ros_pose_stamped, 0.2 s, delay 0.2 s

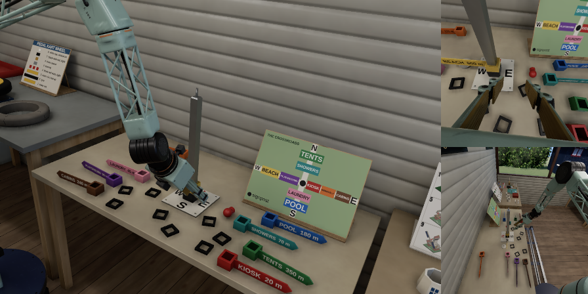R 442 -766 120, 64 -4 -77, -8 -100 -1, 66. Camera -446 -1371 839, 78 45 -44, 53 -84 8
pose: {position: {x: 0.4422, y: -0.7665, z: 0.1196}, orientation: {x: 0.939, y: -0.038, z: 0.342, w: 0.007}}
gripper: {position: 0.0656}

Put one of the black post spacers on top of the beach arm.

pose: {position: {x: 0.4047, y: -0.8589, z: 0.1056}, orientation: {x: 0.937, y: -0.069, z: 0.342, w: 0.023}}
